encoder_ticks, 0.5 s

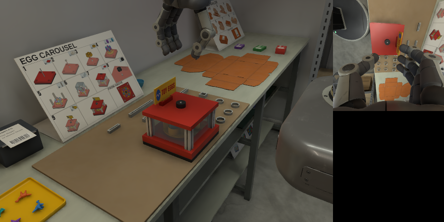R joints 24 5 11 122 -14 55 -30, 486 -100 1107, 11 0 -99, 99 2 11, 49, tips 0 -38 176, 30 35 178, 0 35 178, -30 35 178. Torso joints 820. Base. Camera 87 510 1314, 53 -70 -48, -81 -59 -4
2324,2103,2168,3441,1894,2669,1709,49,0,-38,176,30,35,178,0,35,178,-30,35,178,820,0,0,2048

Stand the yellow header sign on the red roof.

2325,2097,2166,3442,1891,2683,1702,49,0,-38,176,30,36,178,0,35,178,-30,36,178,820,0,0,2048
